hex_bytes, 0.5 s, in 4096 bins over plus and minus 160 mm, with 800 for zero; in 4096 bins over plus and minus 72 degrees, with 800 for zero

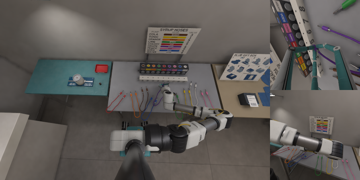R 285 1061 480, 11 73 67, -73 52 -44, 8, tips 0 -8 197, 11 4 199, -11 5 199. Base. Head 0 68. Camera 1144, 0 93 37, 100 0 0

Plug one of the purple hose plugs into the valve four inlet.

6B578B72F692854B66FFF8008008007F780D801800800800800800800800800
